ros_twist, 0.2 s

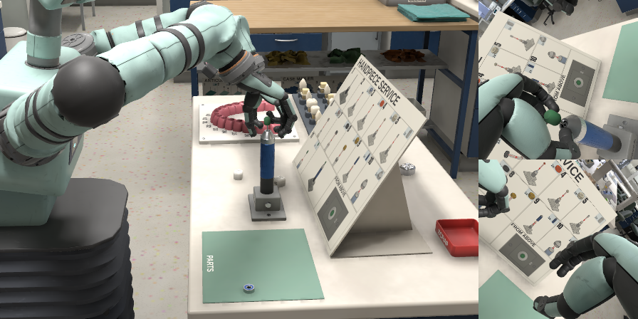R 481 -214 225, 0 0 -100, 100 0 0, 36, tips 13 15 105, 20 64 105, 5 64 105. L 498 -82 171, 0 0 -100, -82 57 0, 13, tips 14 -21 90, 14 -57 91, 4 -37 66. Base. Camera 367 -1280 642, 6 91 -40, 100 -6 0

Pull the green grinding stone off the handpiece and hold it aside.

right_twist: {linear: {x: 0.000, y: 0.000, z: 0.000}, angular: {x: 0.00, y: 0.00, z: 0.00}}
right_gripper: {position: 0.036}
right_thumb: {thumb_x: 0.000, thumb_y: 0.000, thumb_z: 0.000}
right_index: {index_x: 0.000, index_y: 0.000, index_z: 0.000}
right_middle: {middle_x: 0.000, middle_y: 0.000, middle_z: 0.000}
left_twist: {linear: {x: -0.003, y: 0.004, z: 0.004}, angular: {x: 0.00, y: 0.00, z: 0.00}}
left_gripper: {position: 0.013}
left_thumb: {thumb_x: 0.000, thumb_y: 0.000, thumb_z: 0.000}
left_index: {index_x: 0.000, index_y: 0.000, index_z: 0.000}
left_middle: {middle_x: -0.001, middle_y: -0.005, middle_z: -0.005}
cmd_vel: {linear: {x: 0.000, y: 0.000}, angular: {z: 0.00}}
